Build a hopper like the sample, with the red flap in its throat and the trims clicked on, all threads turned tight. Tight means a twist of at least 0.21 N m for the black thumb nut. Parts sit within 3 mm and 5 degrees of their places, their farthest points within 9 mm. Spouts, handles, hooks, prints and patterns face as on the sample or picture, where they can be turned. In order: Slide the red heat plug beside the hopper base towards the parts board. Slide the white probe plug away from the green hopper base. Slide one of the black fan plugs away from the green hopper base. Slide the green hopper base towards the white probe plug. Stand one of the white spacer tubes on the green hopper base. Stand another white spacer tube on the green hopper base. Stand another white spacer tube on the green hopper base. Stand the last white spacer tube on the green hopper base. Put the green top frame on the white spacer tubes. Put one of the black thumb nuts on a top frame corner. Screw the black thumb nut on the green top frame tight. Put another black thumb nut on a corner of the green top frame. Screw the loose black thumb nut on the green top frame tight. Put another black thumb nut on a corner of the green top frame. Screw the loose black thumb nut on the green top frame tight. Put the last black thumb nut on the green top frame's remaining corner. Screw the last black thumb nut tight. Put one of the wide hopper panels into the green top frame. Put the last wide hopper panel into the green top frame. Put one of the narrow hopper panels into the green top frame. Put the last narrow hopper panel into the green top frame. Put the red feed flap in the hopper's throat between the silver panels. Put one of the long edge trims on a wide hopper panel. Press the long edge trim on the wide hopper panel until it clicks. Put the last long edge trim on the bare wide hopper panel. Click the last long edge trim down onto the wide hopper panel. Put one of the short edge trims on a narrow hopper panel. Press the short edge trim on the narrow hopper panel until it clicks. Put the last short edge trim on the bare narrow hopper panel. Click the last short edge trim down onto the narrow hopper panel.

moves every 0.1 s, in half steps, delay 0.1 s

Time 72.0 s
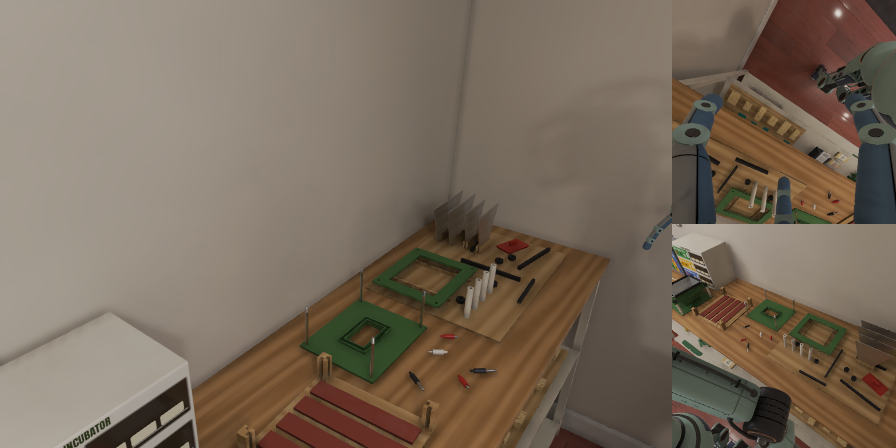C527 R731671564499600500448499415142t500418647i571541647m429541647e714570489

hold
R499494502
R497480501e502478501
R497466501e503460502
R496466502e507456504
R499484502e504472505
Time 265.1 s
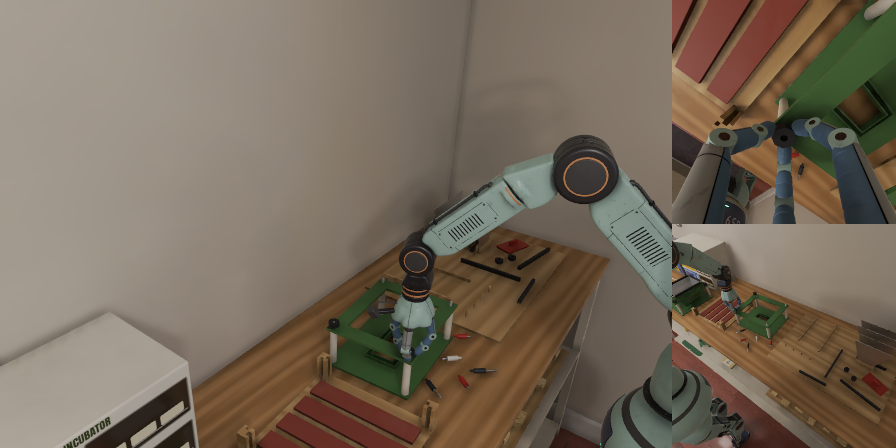C527 R545701489500600500553500585021t500481646i518509646m485509646e609585469

R500500500502604501500i488493494m511488493
R500500500499606502500
R500500500499608502500
R500500500500598500500
R500500500500564500500
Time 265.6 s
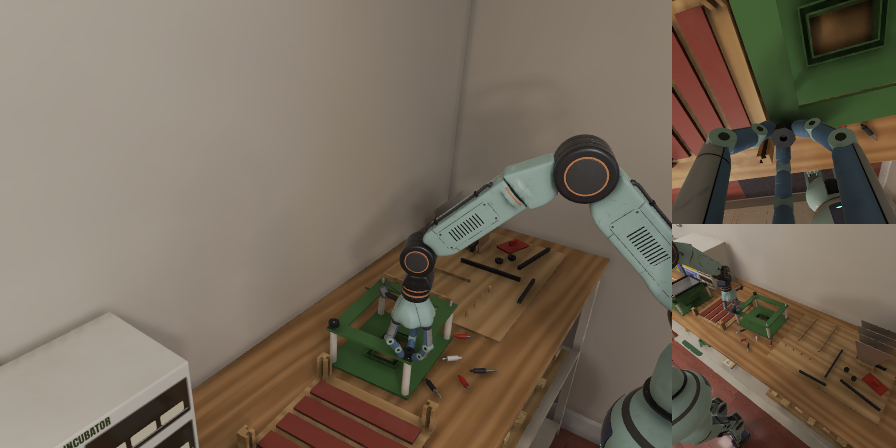C527 R545702489500600500600500504021t500481646i517509646m484508646e609584469

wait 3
Rt500506498i494496497m506495497
Rt500501500i500499500m501500500
Rt500498500i502501500m498501500
Rt500496500i504502500m497502500
Rm497502500
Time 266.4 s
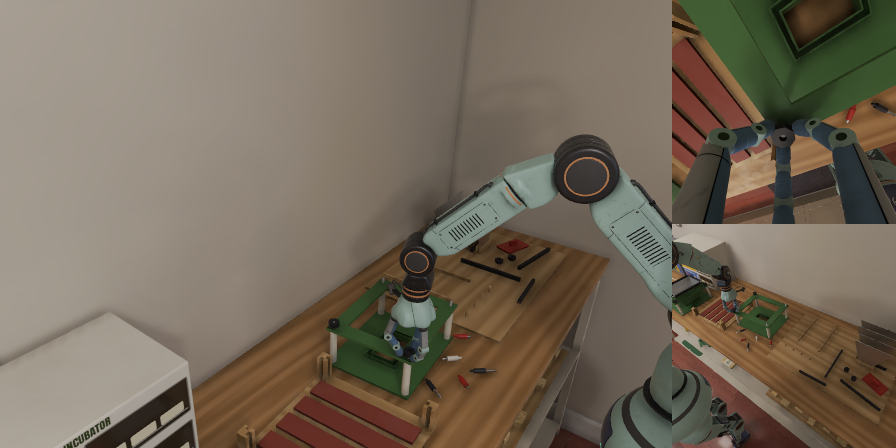C527 R545701489500600500600500494025t500478647i518510647m483509647e609584469

hold
Ri501501500m497502500
Ri501501500
hold
Rt500499500m499501500
R500500500500476500500i500501500
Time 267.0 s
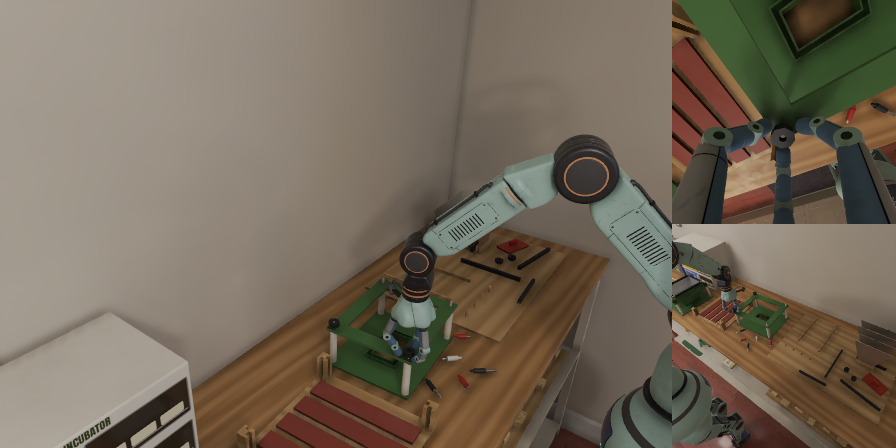C527 R545702489500600500600500494033t500476647i522512646m478512647e609584469

R499498502500432500500
R499498502500402500500
R500498500500394500500
R500500500500392500500
R500500500500392500500
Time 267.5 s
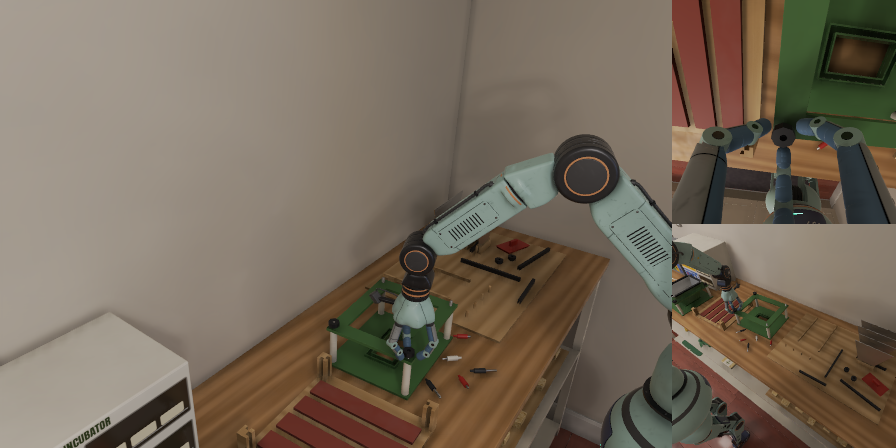C527 R545701489500600500577500564034t500475647i521512646m478512647e610584469

R500500500501392498500
R500500500501390498500
R500500500500390500500
R500500500500392500500
R500500500500392500500
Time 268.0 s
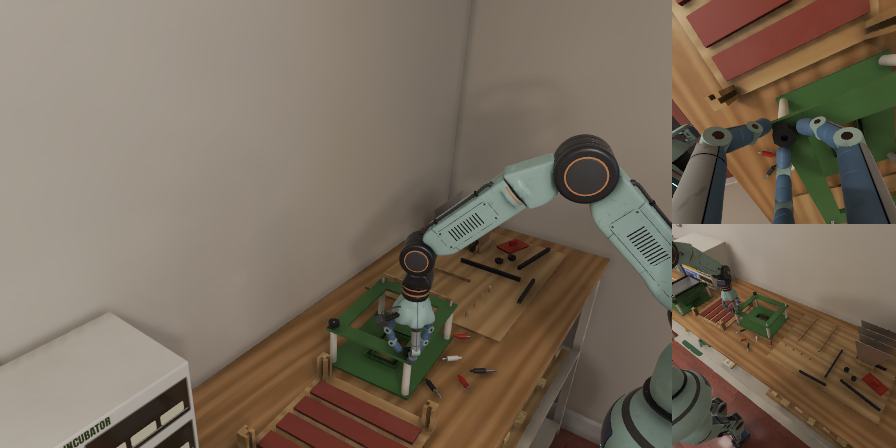C527 R545701489500600500475500597034t500475647i521512646m478512647e610584469

R500500500498390499500
R500500500498390499500
R500500500500392500500
R500500500500390500500
R500500500500390500500
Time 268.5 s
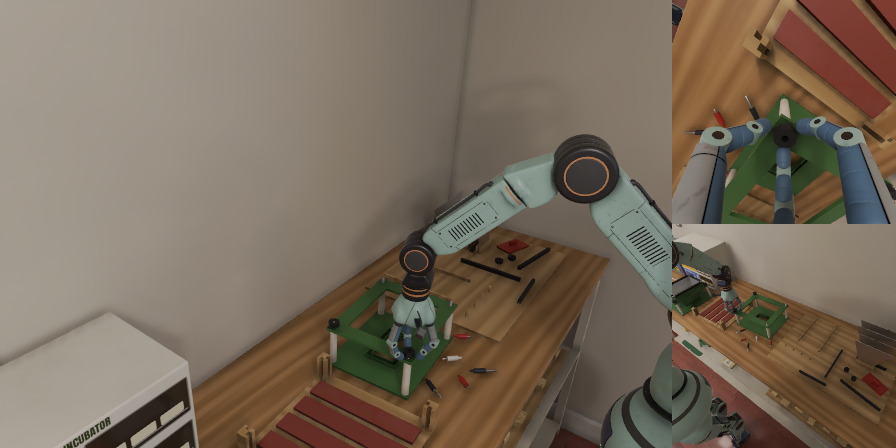C527 R545701489500600499404500527034t500475647i521512646m478512647e610584469

R500502500500392500500
R500500500500392500500
R500500500500390500500
R500500500500392500500
R500500500501392498500
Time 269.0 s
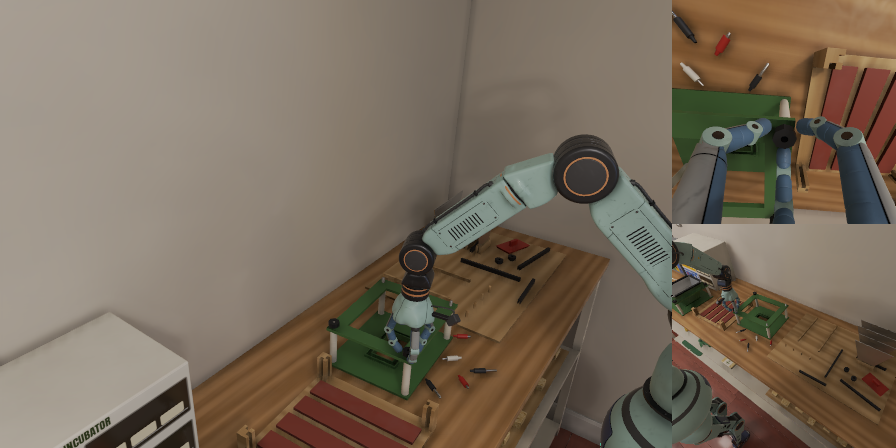C527 R545701489500600499427499432034t500475647i521512646m478512647e609584469

R500500500500390500500
R498500499500390500500
R500500500500392500500
R500500500500390500500
R500500500500390500500
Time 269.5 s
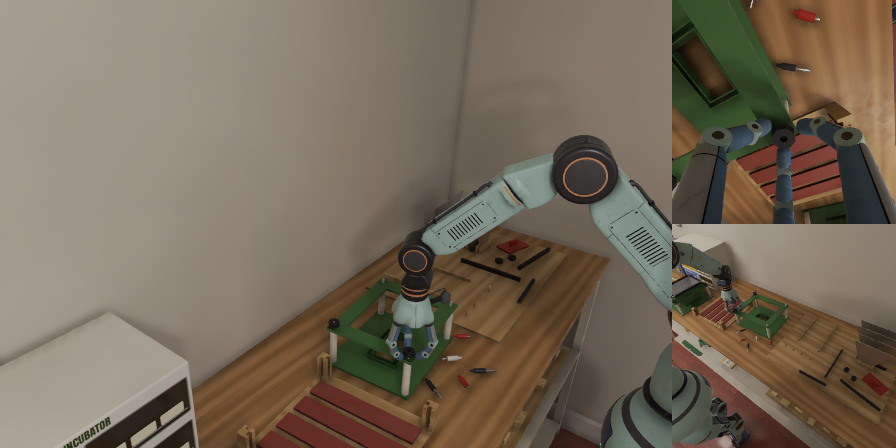C527 R545701489501600499521499402034t500475647i521512646m478512647e609585469

R500500500500392500500
R500500500500390500500
R500500500500414500500
R500500500499458502500
hold
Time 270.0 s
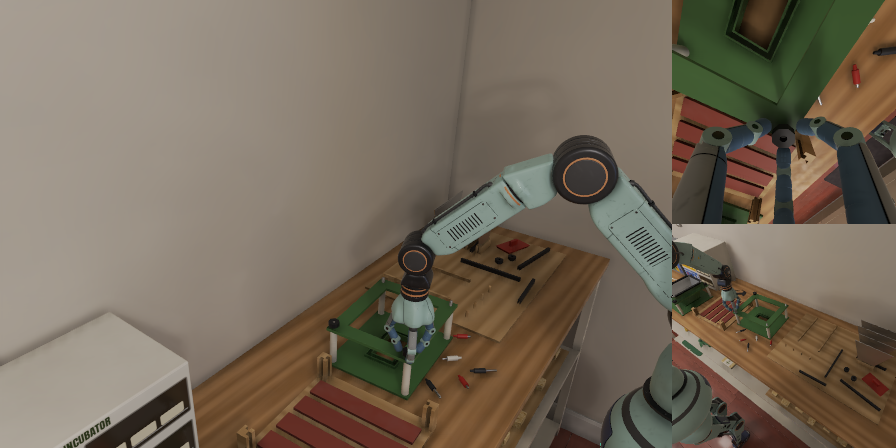C527 R545701489500600499585499447034t500475647i521512646m478512647e609585469

hold
hold
Rt500506500i496498500m505497500
hold
Rt500506500i496498500m506497500
Rt500501499i496497500m506497499
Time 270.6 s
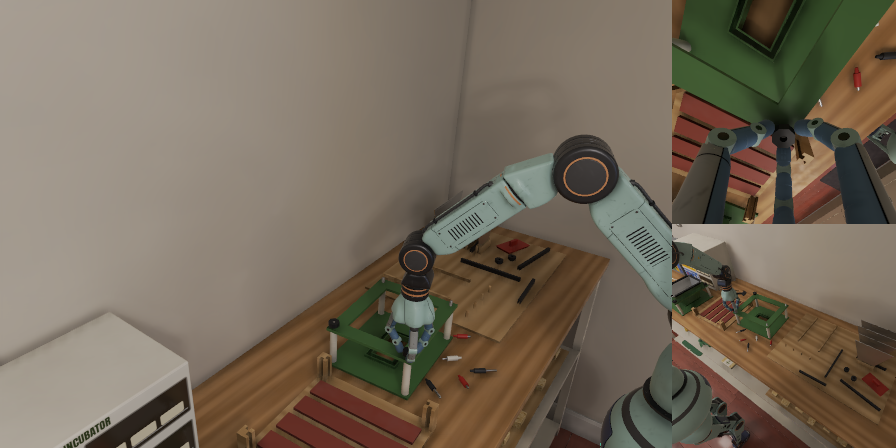C527 R545701489500600499585500447025t500480647i518511647m482510647e609584469

Rt500500499i496497500m501500499
Rt500504499i498499499m504498498
Rt500509497i493497496m509495496
Rt500511496i491495495m512493494
R501500498500524500500t500509496
R501500498500568500500
R500500500501600498500m510493495
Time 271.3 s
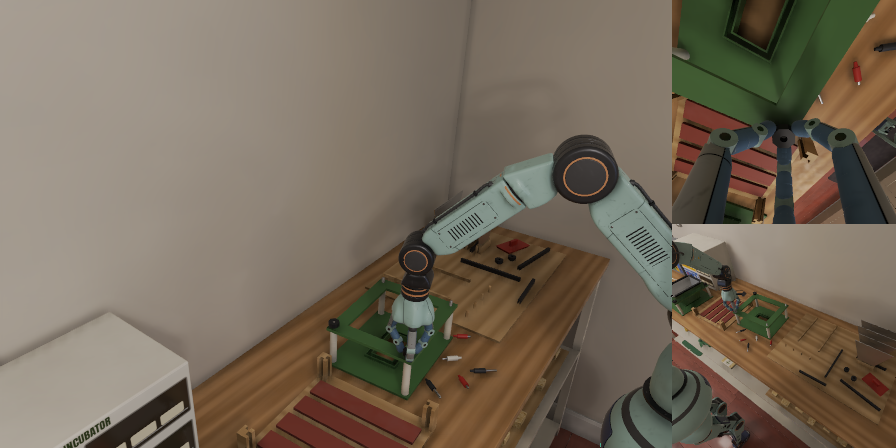C527 R545701489500600499570499428022t500481647i517508646m484510647e609584469

R500500500501606498500t500509496i490496495
R500500500500608500500t500510496i488496495m512491494
R502500501500608500500t500511496i487495494m513490493
R502500501500610500500t500512495i486494493m514490492
R500500500500612500500
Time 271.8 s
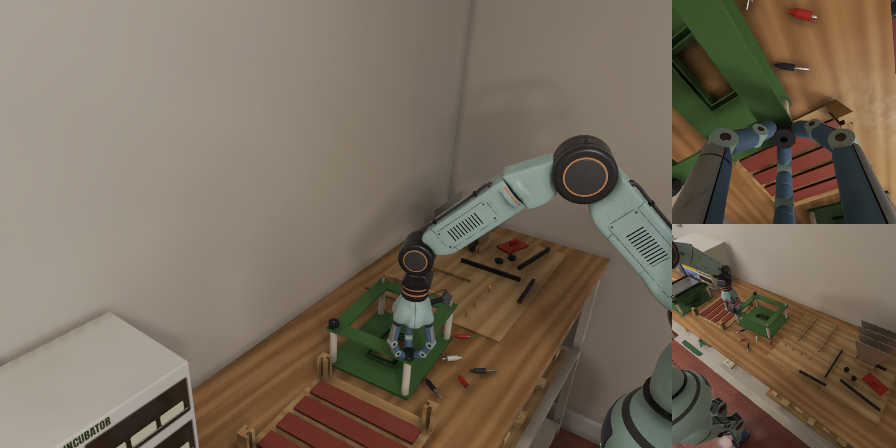C527 R545701489500600499475499403021t500482647i516509646m484510647e609585469

R501500498500610500500t500511495
R500500500500608500500
R500500500500608500500
R500500500500608500500
R500500500500608500500
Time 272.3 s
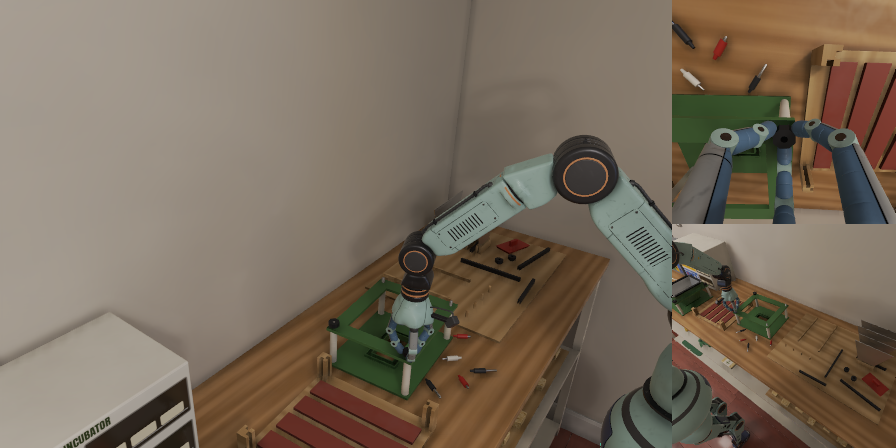C527 R545701489500600499404500472021t500482647i516509646m484510647e609585469

R500500500500610500500
R500500500500610500500
R502500501500608500500
R502500501499608502500
R502500501499610502500
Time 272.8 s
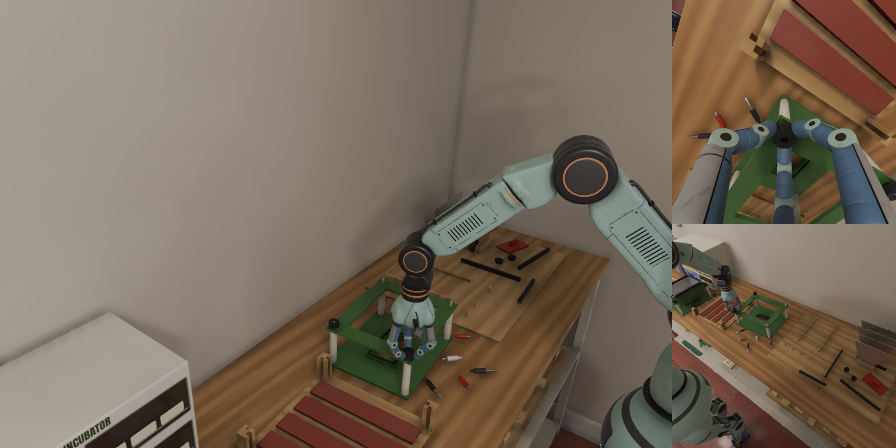C527 R545701489500600499420501560021t500482646i517509646m484510647e609585469

R502500501500610500500i485495493m513489492
R500500500500608500500
R502500501500608500500
R502500501500610500500
R502500501500612500500
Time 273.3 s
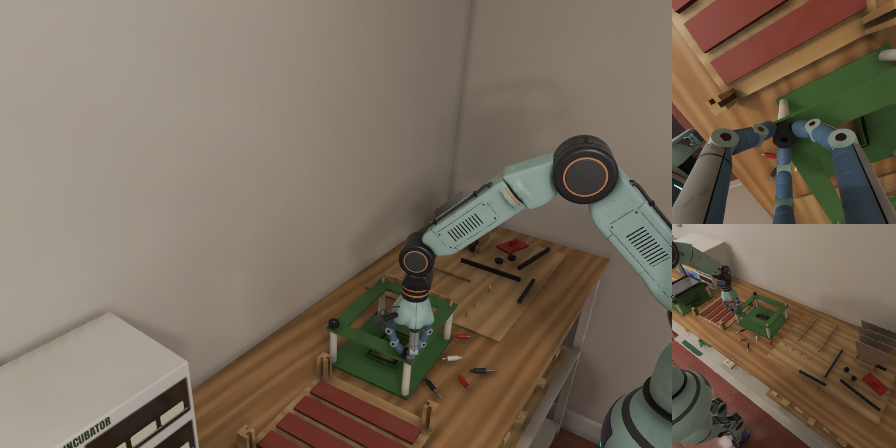C527 R545702489500600499521501598021t500482647i516510646m484509647e609585469

R502500501500610500500
R502500501500610500500
R503500499500608500500
R503500499500610500500
R503500499500610500500
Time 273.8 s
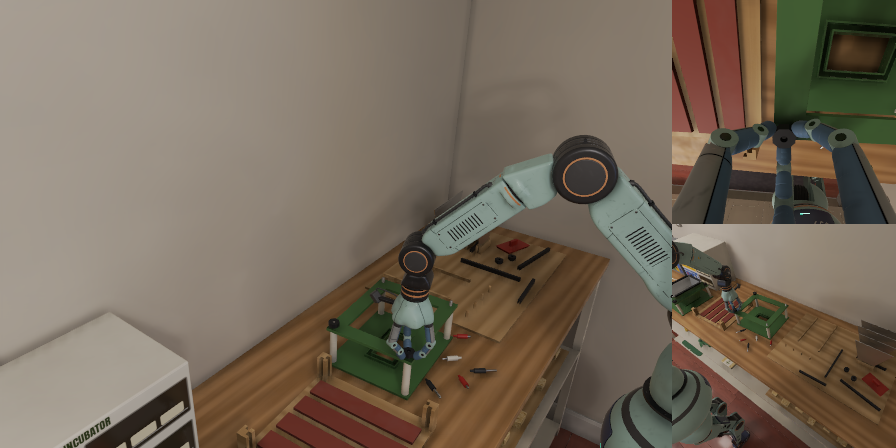C527 R545702489500600499595500531021t500481647i516509646m484509647e609585469

R503500499500584500500
R503500499500538500500
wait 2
Rt500509496i489497495m510492495
Rt500503499i496499499m504497499
Rt500499500i501501500m499501500
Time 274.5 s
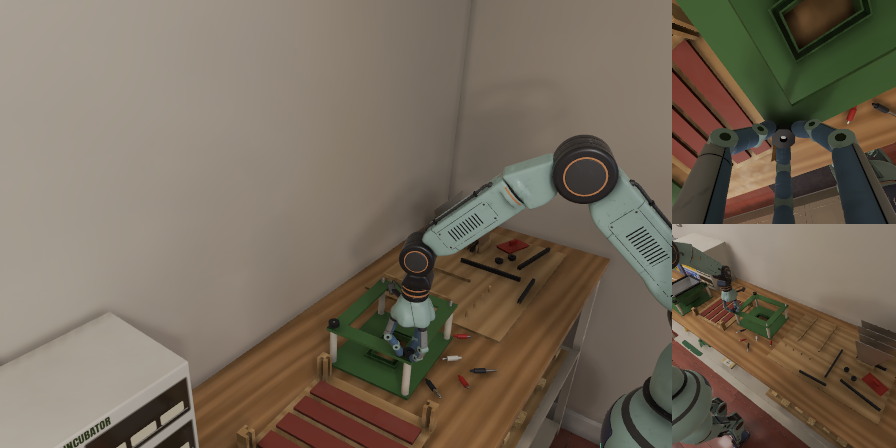C527 R545702489500600499600500494023t500480647i517509646m483509647e609584469

Rt500497500i503502500m497502500
Rt500496500i504503500m496503500
R500500500
Rm498501500
Rm499501500
R498500499500494500500
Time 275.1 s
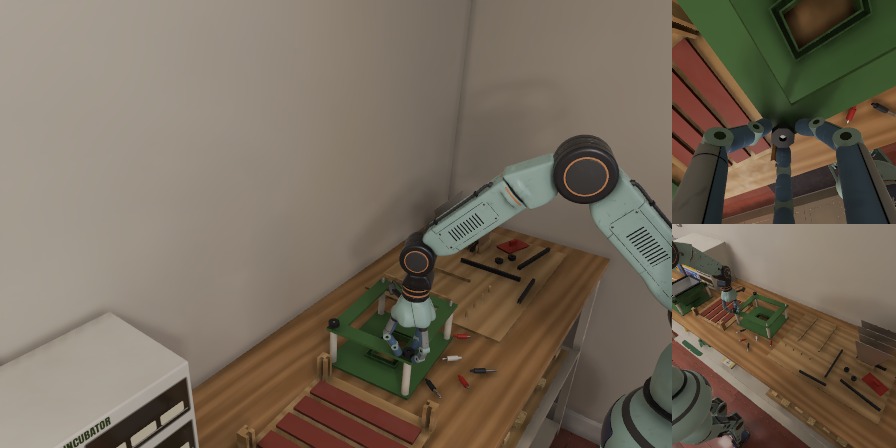C527 R545702489500600499600500494032t500476647i521512646m479512647e609584469

R498500499500454500500
R500500500500412500500i501500500
R499500502500396500500
R499500502500394500500
R500500500500392500500
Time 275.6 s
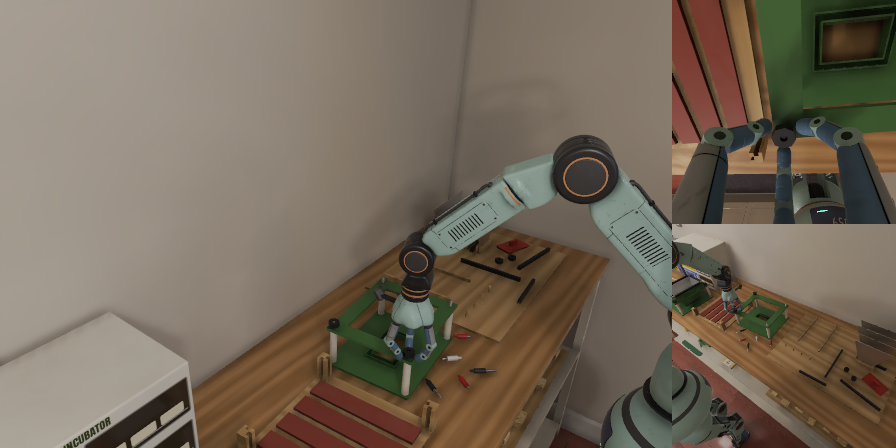C527 R545702489500600499583501555033t500476647i522512646m479512647e609585469

R501500498500390500500
R500500500500392500500
R500500500500390500500
R500500500500390500500
R500500500500390500500
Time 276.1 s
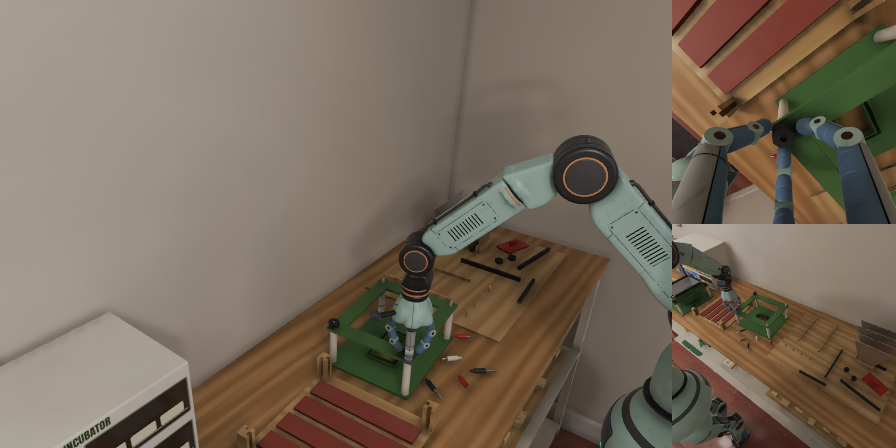C527 R545702489500600499495501600033t500476647i522512646m479512647e609585469

R500500500500392500500
R500500500500392500500
R500500500500390500500
R500500500500392500500
R500500500500392500500
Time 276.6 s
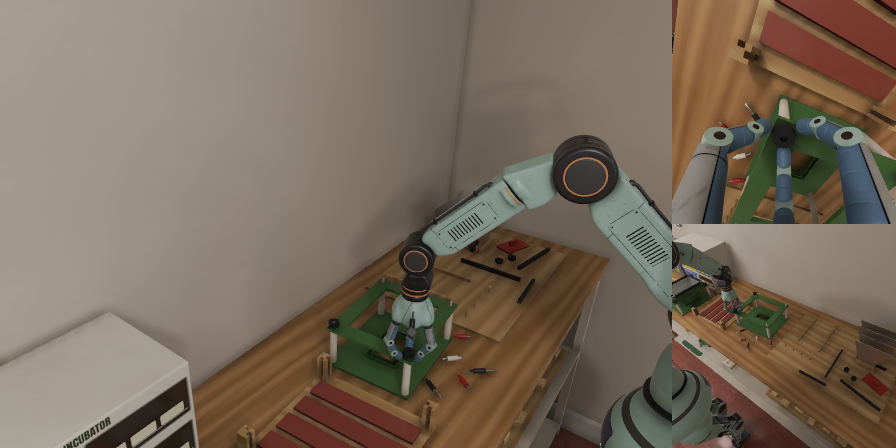C527 R545701489500600499412500547033t500476647i522512646m479512647e609585469

R500500500500392500500
R500500500500392500500
R500500500500392500500
R500500500500390500500
R500500500500392500500
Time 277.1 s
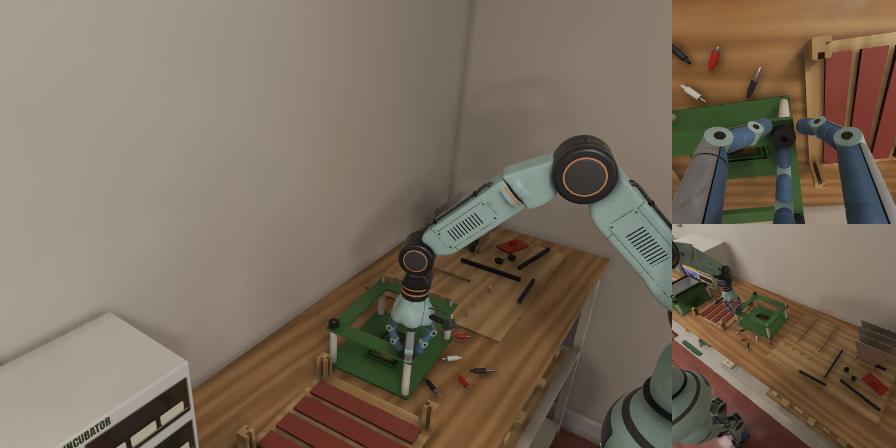C527 R545701489500600499414499448033t500476647i522512646m479512647e609585469

R500500500500390500500
R500500500502392501500
R500500500502390501500
R500500500500392500500
R500500500500392500500
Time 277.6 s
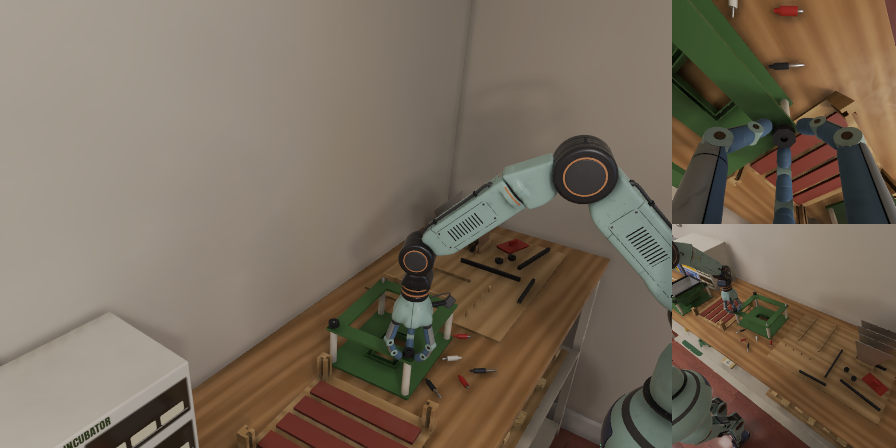C527 R545701489500600499502499400033t500476647i522512646m479512647e609585469

R500500500500392500500
R500500500500392500500
R500500500500400500500
R500500500500438500500
R500500500500478500500
